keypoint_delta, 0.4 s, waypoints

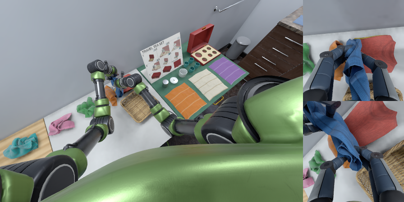R -239 675 452, -31 88 37, 95 28 12, 0, tips 0 -11 145, 12 5 147, -12 4 147. L -318 676 544, -25 92 30, 89 9 45, 1, tips 0 8 143, 12 -10 145, -12 -11 145. Base. Camera 1602, 0 90 44, 100 0 0

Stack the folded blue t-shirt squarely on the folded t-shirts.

R548545547498498501506500502t500530482i500477487m500476486 L551544549495499498503500502t500480488i500518492m500519491 B500500500
